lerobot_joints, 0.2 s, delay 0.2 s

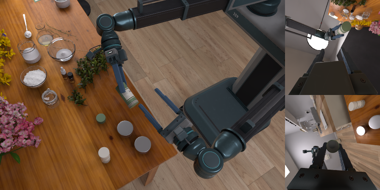R joints 8 175 175 68 -87 -157, 837 -57 297, 18 91 -38, -43 -28 -86, 37. L joints 9 144 192 87 -93 118, 806 55 376, 12 -99 -5, 87 13 -48, 56. Torso joints 660. Camera 1027 325 986, -29 -42 -86, -86 50 5
{"right_j1.pos": 7.9, "right_j2.pos": 174.8, "right_j3.pos": 174.8, "right_j4.pos": 67.6, "right_j5.pos": -87.0, "right_j6.pos": -157.1, "right_grip.pos": 46, "left_j1.pos": 9.5, "left_j2.pos": 144.0, "left_j3.pos": 192.3, "left_j4.pos": 87.0, "left_j5.pos": -92.8, "left_j6.pos": 118.3, "left_grip.pos": 70, "t1.pos": 660.1}

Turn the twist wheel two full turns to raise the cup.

{"right_j1.pos": 8.0, "right_j2.pos": 166.7, "right_j3.pos": 166.6, "right_j4.pos": 85.4, "right_j5.pos": -87.6, "right_j6.pos": -155.3, "right_grip.pos": 38, "left_j1.pos": 9.4, "left_j2.pos": 144.6, "left_j3.pos": 192.8, "left_j4.pos": 86.5, "left_j5.pos": -91.6, "left_j6.pos": 118.0, "left_grip.pos": 70, "t1.pos": 658.7}
